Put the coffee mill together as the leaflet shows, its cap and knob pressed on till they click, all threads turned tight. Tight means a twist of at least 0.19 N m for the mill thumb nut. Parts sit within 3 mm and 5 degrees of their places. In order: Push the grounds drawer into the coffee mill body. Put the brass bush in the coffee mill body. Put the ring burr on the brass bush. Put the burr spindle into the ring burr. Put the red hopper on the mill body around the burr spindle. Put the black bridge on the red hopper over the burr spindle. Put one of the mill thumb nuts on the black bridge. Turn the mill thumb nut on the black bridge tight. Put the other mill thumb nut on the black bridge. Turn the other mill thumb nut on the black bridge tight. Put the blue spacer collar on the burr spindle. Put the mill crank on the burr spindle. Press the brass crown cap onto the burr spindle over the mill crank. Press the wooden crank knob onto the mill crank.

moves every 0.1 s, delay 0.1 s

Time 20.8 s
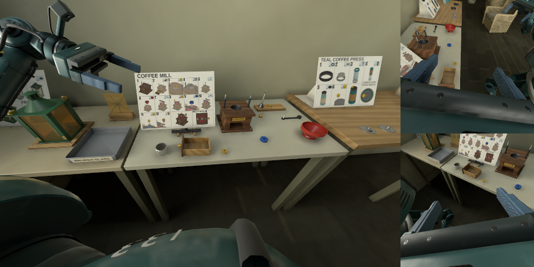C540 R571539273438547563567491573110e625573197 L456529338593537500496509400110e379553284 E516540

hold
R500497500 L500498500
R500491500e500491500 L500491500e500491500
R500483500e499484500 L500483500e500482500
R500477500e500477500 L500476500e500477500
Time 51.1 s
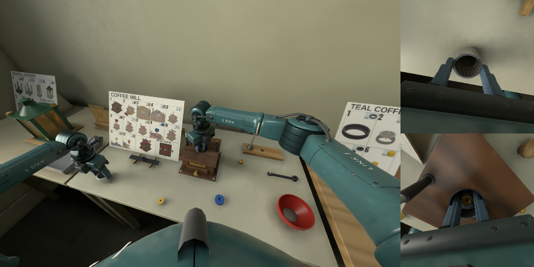C541 R503619352501600499579500561025e564557311 L393633330500600500597500475053e375568257 E498541

R500484500 L501485500
R503474501500501501505 L508476500
R508469502501502501500 L519473499
R517468505504504503500 L531475499
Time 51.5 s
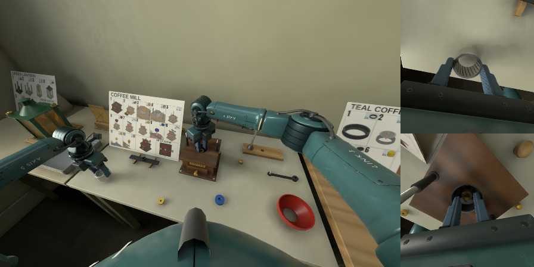C541 R504611353500600500580501560030e567552311 L396626329500600500597500475053e375566258 E498541

R530470509507508505500 L541478498
R540474513510511506500 L547479498
R545478514511511506500 L548480498
R547482515511511506500 L548480498
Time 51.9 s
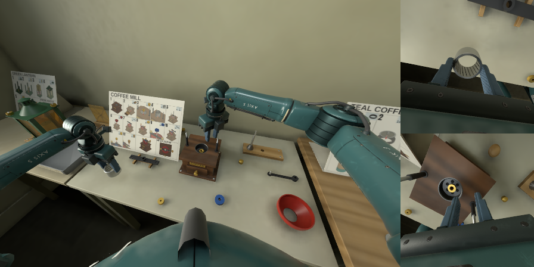C541 R515600356494599510586500551030e581548309 L411617329500600500597500475053e377567262 E498541

R549489516511511506500 L548480498
R551495516511511505500 L547480498
R552498516511511504500 L547480498e518496528
R551499515512511504500 L547481498e516484530
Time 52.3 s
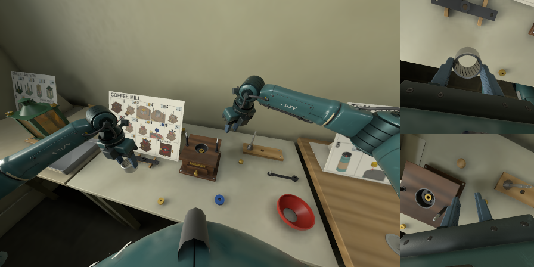C541 R537594363489595529594500535030e601548299 L432609328500600500597500475053e384570273 E498541

R552499515512511503500 L547482500e518477532
R551501515511511502500 L548483503e523477533
R546507514511510502500 L548485508e528479533
R533513511508507501500 L547488512e532481531
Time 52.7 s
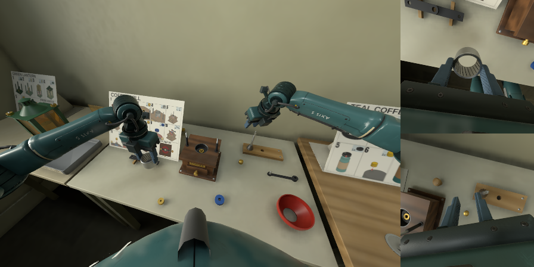C541 R560594370491588547598500519030e614549288 L454601328500600500597500475053e393562287 E498541

R516518505504503501500 L547490517
R504515501 L545493521
R500508500 L544496524
L543498527
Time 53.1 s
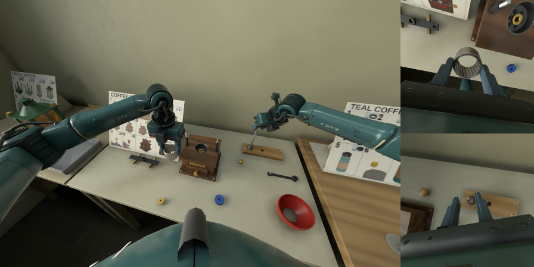C541 R570601373493584554599500512030e618552283 L475597335500600499597500475053e410556300 E498541

L542499529
L539502528
L536506526
L526512519
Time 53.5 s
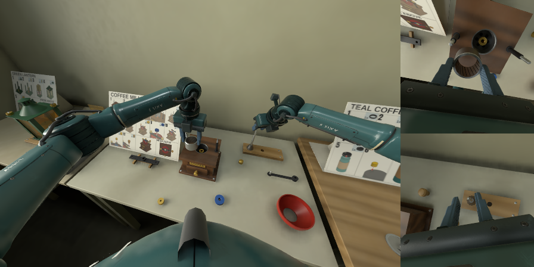C541 R569601373493584554599500512030e618552283 L495597349500600499597500475053e436553308 E498541

L512517510
L503515503
hold
hold
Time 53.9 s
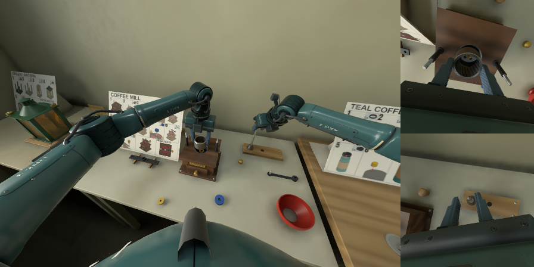C541 R569601373493584554599500512030e618552283 L501603352500600499597500475053e441554308 E498541

hold
R500508501 L501501499
R500517502 L503502498
R500523501 L503502498
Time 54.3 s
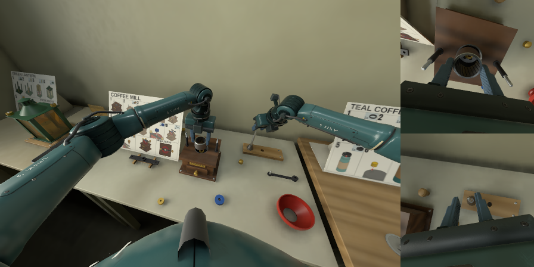C541 R569602373493584554599500512030e618552283 L501604352500600500597500475053e441555308 E498541

R500525500
R500525500 L500502500
R500523500 L500505500
R500518500 L500508500
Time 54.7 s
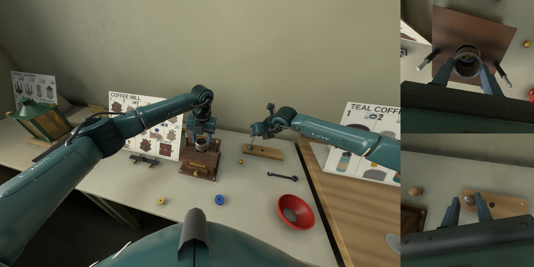C541 R569613374493584554599500512030e616557284 L501605352500600500597500475053e441555308 E498541

R500512500500500500470 L500508500
R500506499 L500509500
R500502499 L500511500
L500512500
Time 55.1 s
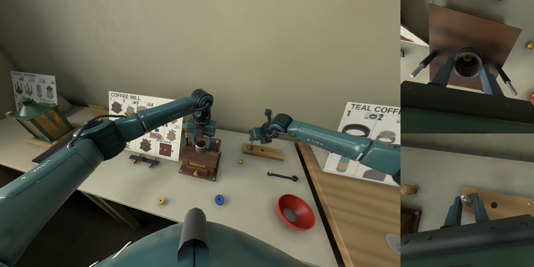C541 R569619373493584554599500512018e616559284 L501609352500600500597500475053e441557307 E498541

L500511500
L500506500
hold
hold
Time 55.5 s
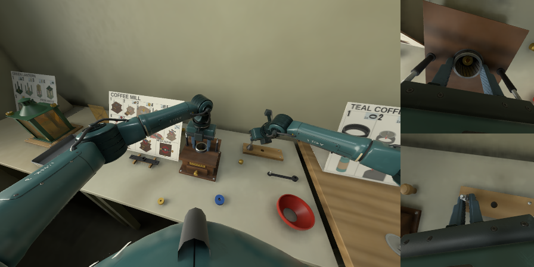C541 R569619373493584554599500512009e616559284 L501613352500600500597499475053e442559307 E498541

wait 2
R500490501 L500502499500500500510
R500479500
R497471499
R492467498e502486502 L497500501
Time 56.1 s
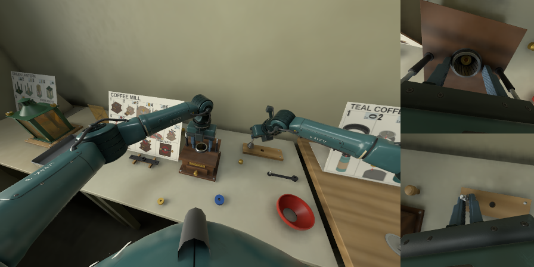C541 R569613373493584554599500512009e616557284 L502613352501600500597499474063e442559307 E498541

R482466494e499487505 L497491501
R471466491e495488509 L499478500
R465466489 L500464499
R464466489 L497455499
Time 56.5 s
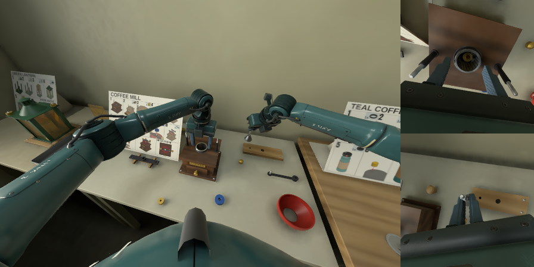C541 R560598370493584554599500512009e616552286 L501606352500600500597499474063e441557307 E498541

R464466488 L490452496501500500500
R464466488 L480456492503499500500
R464465489 L467468488506497498500
R464465489 L458481484510496497500
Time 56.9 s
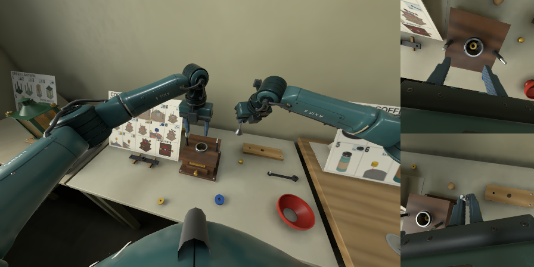C541 R544583365493584554599500512009e609547292 L495586349501600504597500475063e435548308 E498541

R462466488 L453492482511495498500
R461470488501500499500 L451498482510495498500
R459482487 L451501482509496498500
R456496486 L451501481509496498500
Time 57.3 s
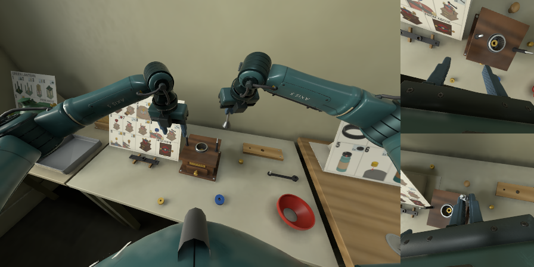C541 R527569360494584554599499512009e599541301 L474583342504598521598500483063e410549301 E498541

R457512486e470501515 L451500482509496498500
R461524487e472506513 L452500482509496499500
R466532489500500501500 L452501482510495499500
R474532492 L453503482510495499500
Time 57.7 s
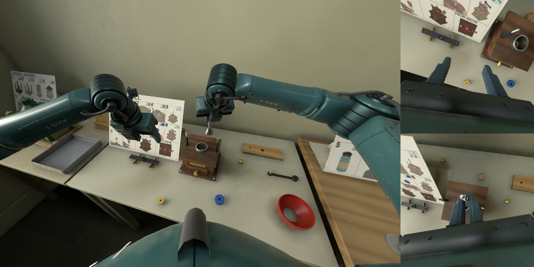C541 R508576354494584554599499512009e585540308 L452582333504593536599500489063e388550284 E498541

R485527495 L460514485508496499500
R495520497 L470526488506498500500
R500512499 L483527493
L493522497501500500500
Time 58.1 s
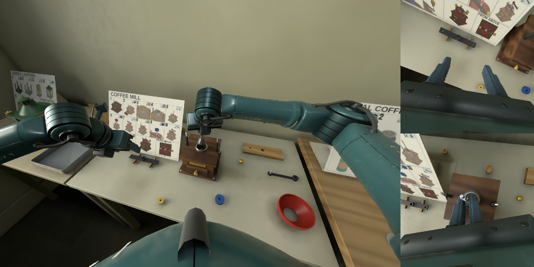C541 R503587352494584554599500512009e580547309 L436590327503588547600500494063e373551263 E498541

L498512500
hold
hold
R500501501
R500503502499499500500
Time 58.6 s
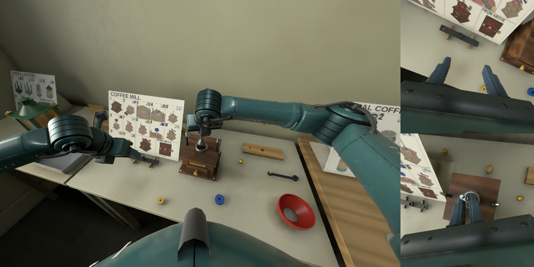C541 R503587352494584554599500512009e580547309 L435594327503588547600500494063e372552260 E498541

R500509501
R501513500
R501512500
R500509500
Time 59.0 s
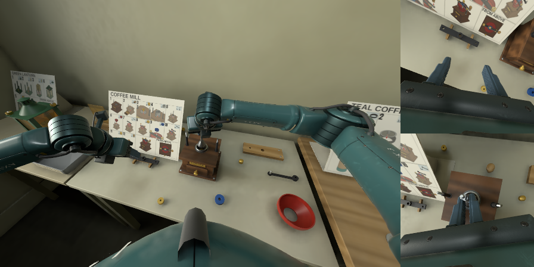C541 R503592353493584553599500513009e580550309 L435594327503588547600500494063e372552260 E498541

R500508500
R500508500
R500508500
R500508500
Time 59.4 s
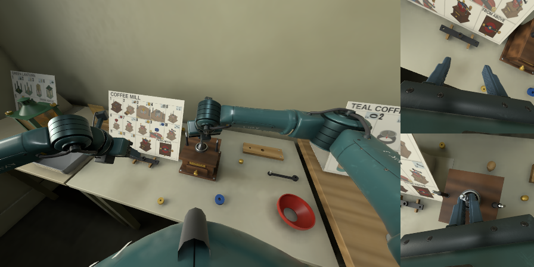C541 R503595353493584553599500513009e580551309 L435594327503588547600500494063e372552260 E498541

R500509499
R500509499
R500506500
hold
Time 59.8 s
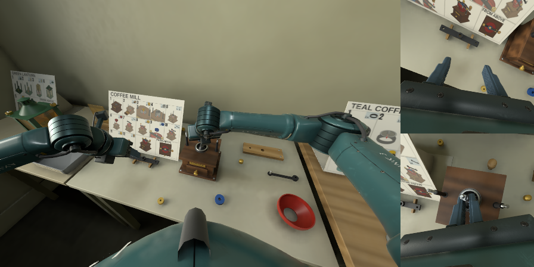C541 R503600353493584553599500513009e580554308 L435594327503588547600500494063e372552260 E498541

hold
R500500499500500500513
hold
R500500500
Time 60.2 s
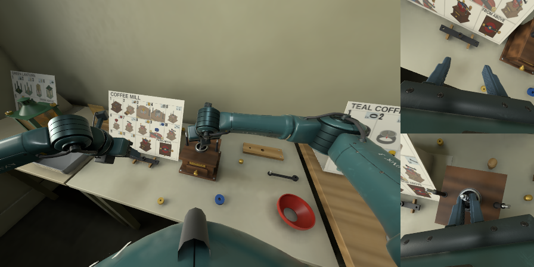C541 R503600353493584553599500513016e580554308 L435594327503588547600500494063e372552260 E498541

hold
R500498500
R500489500
R500477500
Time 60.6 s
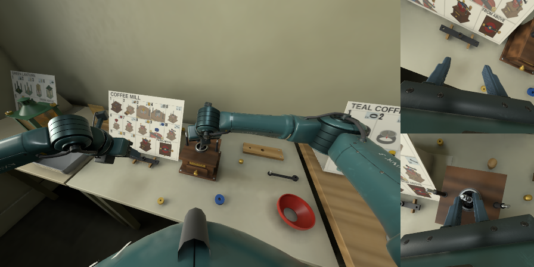C541 R503598353493584553599500513022e580553308 L435594327503588547600500494063e372552260 E498541

R501463500
R505456499500501499503
R521463496500505499500e514479497
R539476492499509500500e528484491
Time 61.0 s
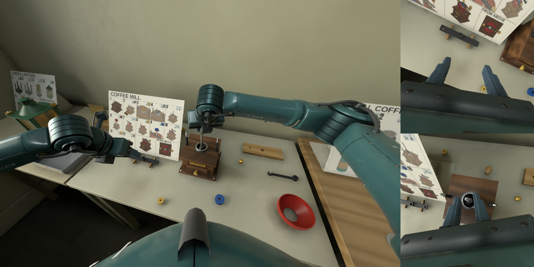C541 R505583352494584554599499512025e580547309 L436594327503588547600500494063e372552260 E498541

R550487490499511500500
R554495488499511500500
R554503488499512500500
R554511488499513500500
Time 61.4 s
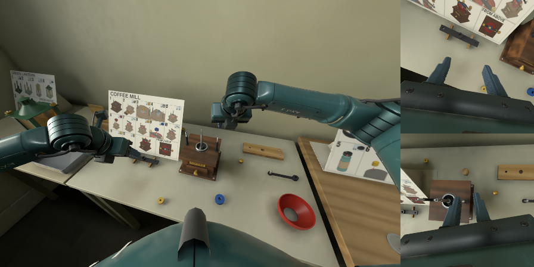C541 R527577347503585553600500495025e595542303 L435594327503588547600500494063e372552260 E498541

R551517489499512500500
R550522488499512500500
R549524488499512500500
R548524489499512500500e528505468
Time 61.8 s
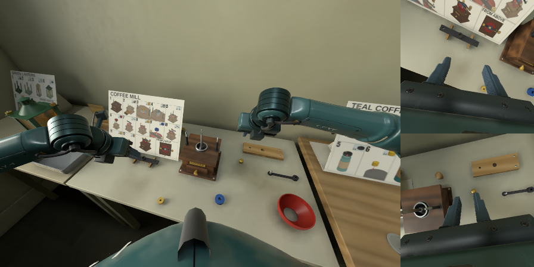C541 R550585342512585551597500477025e611546291 L435594327503588547600500494063e372552260 E498541

R548525489499512500500e525503467
R548525489499512500500e525502465
R548525489499512500500e521501466
R548524489499511500500
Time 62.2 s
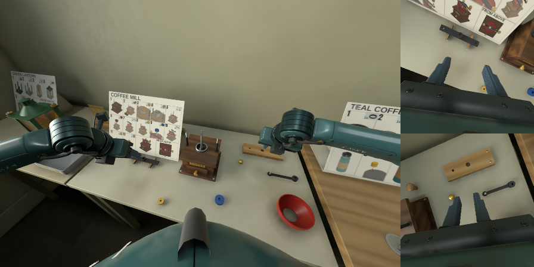C541 R571597337521586547591500459025e623549276 L435595327503588547600500494063e372552259 E498541

R546524489499511500500
R542522489499511500500
R533517492500508500500
R523512494500505500500
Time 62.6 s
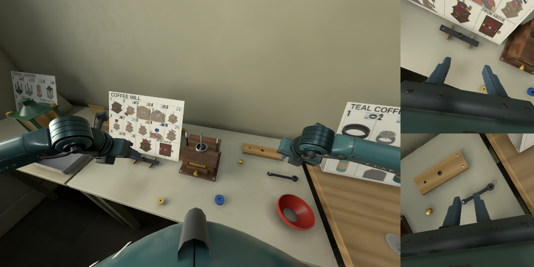C541 R592608332528586541583500444025e631548259 L435595327503588547600500494063e372552260 E498541

R511505497500503500500
R503501500
hold
hold
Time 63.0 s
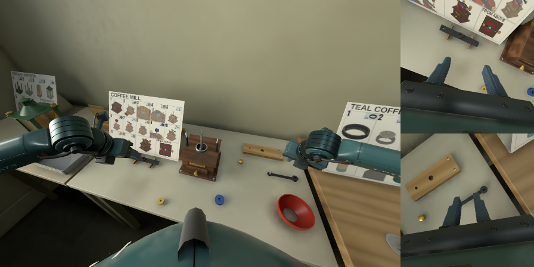C541 R595610331530586541581500442025e632548258 L435595327503588547600500494063e372552260 E498541

hold
B500503497
B500508493
B500514488
B500519483
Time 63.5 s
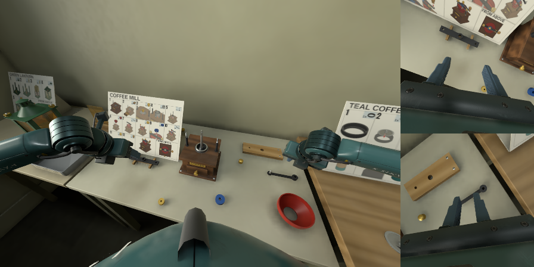C541 R595610331529586541581500442025e632548258 L435595327503588547600500494063e372552259 E498541

B500524478
B500528475
B500531472
B500533470
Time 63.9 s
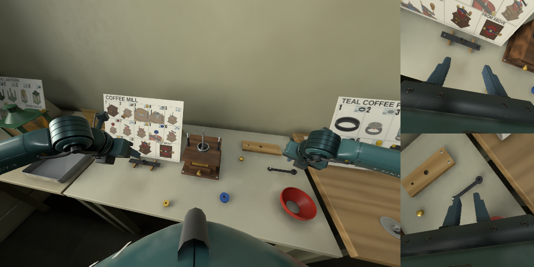C541 R595610331529586541581500442025e632548258 L435595327503588547600500494063e372552260 E498541

B500534469
B500535469
B500534469
B501533469
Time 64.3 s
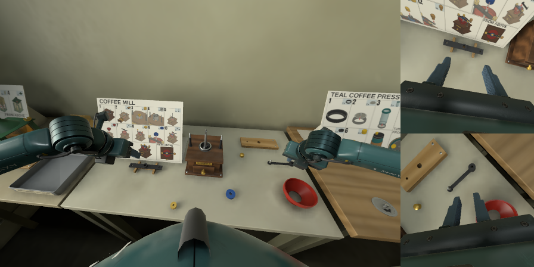C541 R595610331529586541581500442025e633548259 L435595327503588547600500494063e373552258 E498541

B501531471
B500528475
B500524479
B500519483
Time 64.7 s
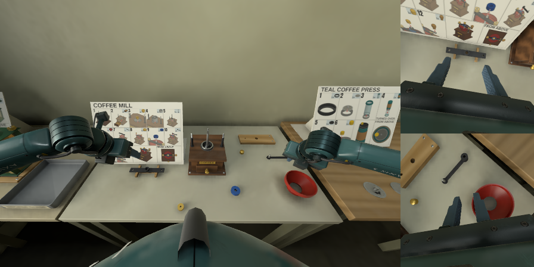C541 R595610331530586541581500442025e633548259 L436595327503588547600500494063e373552259 E498541

B500514487
B500509492
hold
hold
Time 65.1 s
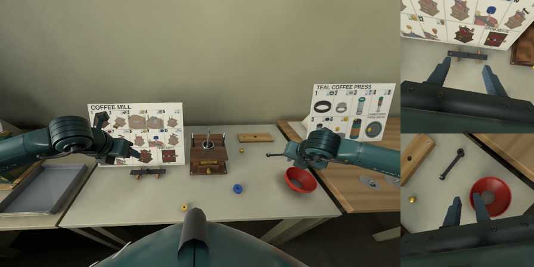C541 R595610331530586541581500442025e632548258 L436595327503588547600500494063e372552260 E498541

hold
hold
hold
R501510499 L501504502500507500475
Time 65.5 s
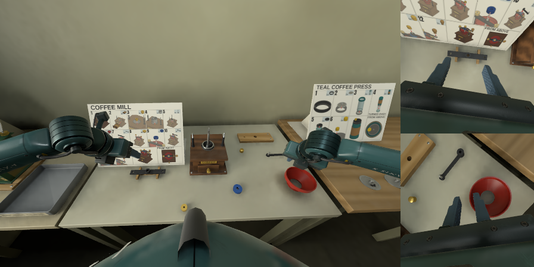C541 R595610331530586541581500442025e632548258 L435595327503588547600500494063e372552260 E498541

R502521498500501501500 L503509504500516500500
R501524498 L503514506501523500500
R500520498 L503517507501528500500
R500512499 L504517508501531499500
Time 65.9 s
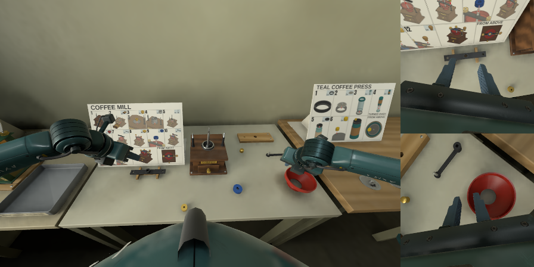C541 R596619331529587540581500441025e631550258 L437600330518588544592500462038e371553256 E498541

L504518507501532499500
L504518507501531500500
L504518506501531500500
L504518506501532499500
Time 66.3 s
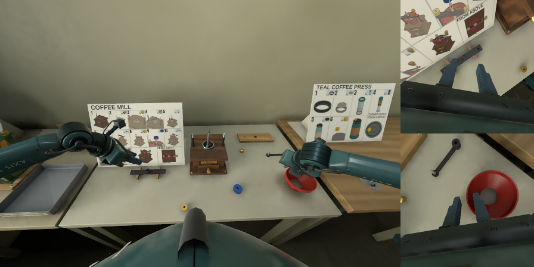C541 R596620331529587540581500441025e631551258 L438607333535588533569500428038e371554256 E498541

L503518506500532499500
L502518506500532500500
L502518505501531500500
L502521504501526500500
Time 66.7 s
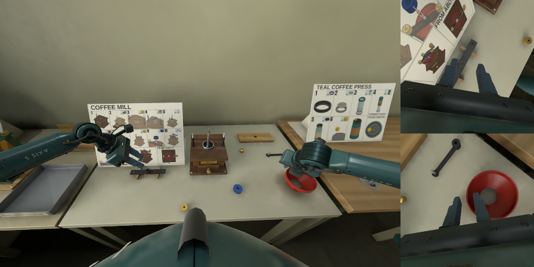C541 R596620331529587540581500441025e631551258 L440616335549587510521499402038e376560265 E498541

L501523503501519500500
L500522502500511500500
L499519500
L500511500
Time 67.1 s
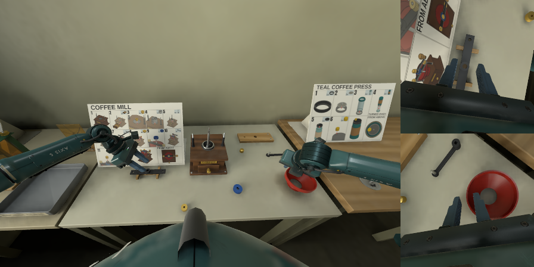C541 R596620331529587540581500441025e631551258 L440625336550586501503499400038e380564269 E498541

L500503500
hold
hold
R499506502
R498513503
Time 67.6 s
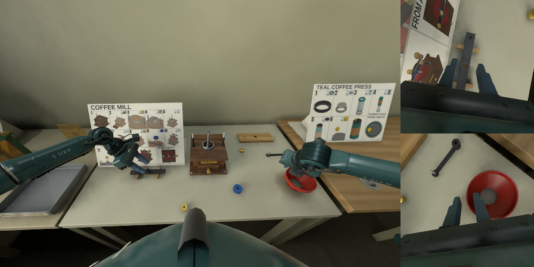C541 R596620331529587540581500441025e631551258 L440627336550587501503500400038e380565270 E498541

R498517502
R499516501
R500513500
R499510500
